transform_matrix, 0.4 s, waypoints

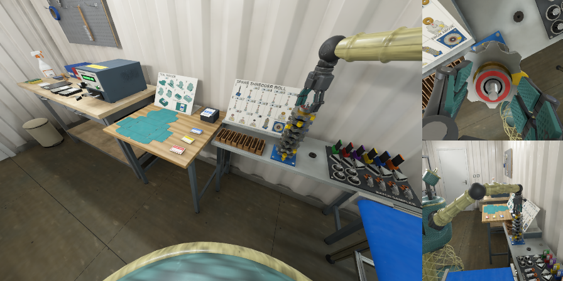R 808 -384 305, 0 -1 -100, -92 -39 0, 67. Base. Camera 135 8 615, 76 8 -65, 11 -99 0
matrix: 0.385 -0.923 -0.001 0.808 -0.923 -0.385 -0.006 -0.384 0.005 0.004 -1.000 0.305; gripper: 0.067
base: 0.000 0.000 0.000

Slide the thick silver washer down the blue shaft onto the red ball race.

matrix: 0.385 -0.923 -0.001 0.808 -0.923 -0.385 -0.007 -0.389 0.006 0.003 -1.000 0.325; gripper: 0.064
